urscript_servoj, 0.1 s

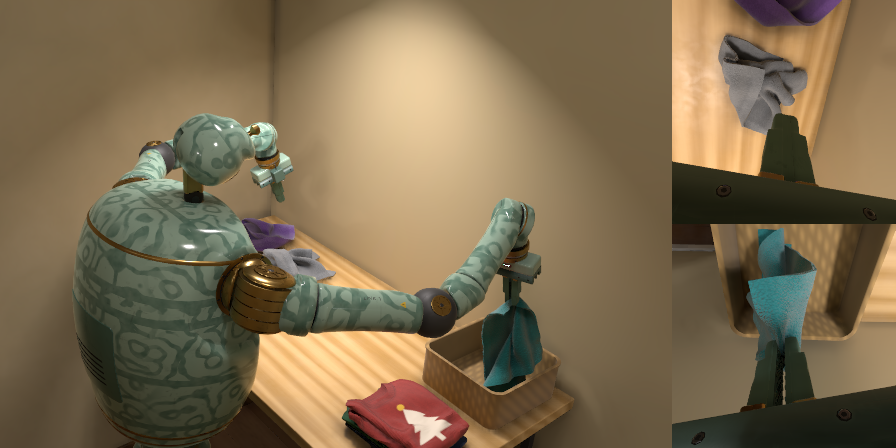R joints 83 32 -42 59 98 -127 44, 656 -355 256, 24 -1 -97, -22 97 -6, 5. L joints 93 60 -78 80 108 -94 -48, 598 430 228, 34 0 -94, 94 -10 33, 0. Torso joints 319. Base. Camera -548 -1109 1041, 60 68 -42, 76 -64 6
servoj([1.4540, 0.5649, -0.7399, 1.0284, 1.7064, -2.2227, 0.7761]) # right
rq_move(244) # right
servoj([1.6245, 1.0513, -1.3630, 1.4032, 1.8825, -1.6467, -0.8295]) # left
rq_move(255) # left
set_torso([0.319])
set_base([0.000, 0.000, 0.0000])

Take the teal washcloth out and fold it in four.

servoj([1.5089, 0.5644, -0.7426, 1.0635, 1.7857, -2.3075, 0.7865]) # right
rq_move(248) # right
rq_move(254) # left
set_base([0.000, 0.000, 0.0002])
